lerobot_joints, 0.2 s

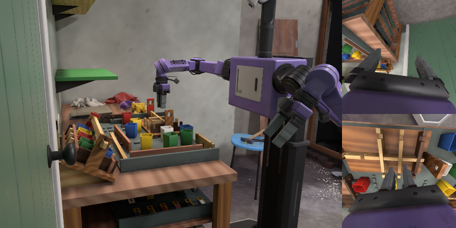R joints 107 82 75 119 -52 -110 58, 427 -355 155, 1 0 -100, -23 97 0, 24. L joints 145 138 67 134 -52 -120 20, 340 446 210, 52 -24 -82, 42 91 0, 94. Torso joints 730. Base. Camera 920 1124 470, -34 -91 -23, -94 35 1
{"right_j1.pos": 107.2, "right_j2.pos": 82.1, "right_j3.pos": 74.9, "right_j4.pos": 118.6, "right_j5.pos": -52.0, "right_j6.pos": -109.6, "right_j7.pos": 58.5, "right_grip.pos": 25, "left_j1.pos": 145.1, "left_j2.pos": 137.8, "left_j3.pos": 67.1, "left_j4.pos": 134.3, "left_j5.pos": -52.2, "left_j6.pos": -119.6, "left_j7.pos": 20.3, "left_grip.pos": 100, "t1.pos": 730.2, "forward.pos": 0.0, "left.pos": 0.0, "turn_left.pos": 0.0}

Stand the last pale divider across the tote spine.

{"right_j1.pos": 105.9, "right_j2.pos": 77.4, "right_j3.pos": 80.5, "right_j4.pos": 123.5, "right_j5.pos": -46.4, "right_j6.pos": -113.8, "right_j7.pos": 59.5, "right_grip.pos": 25, "left_j1.pos": 145.2, "left_j2.pos": 137.8, "left_j3.pos": 67.1, "left_j4.pos": 134.3, "left_j5.pos": -52.2, "left_j6.pos": -119.6, "left_j7.pos": 20.3, "left_grip.pos": 100, "t1.pos": 730.3, "forward.pos": 0.0, "left.pos": 0.0, "turn_left.pos": 0.0}
